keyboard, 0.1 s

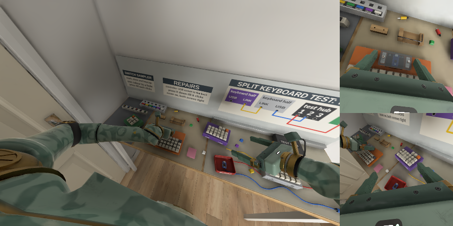R 301 424 213, -42 58 70, 86 0 51, 110. L -27 552 389, 24 71 66, 94 0 -35, 98. Base. Head 21 47. Camera 598, 0 73 68, 100 0 0

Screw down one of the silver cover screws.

L> r6
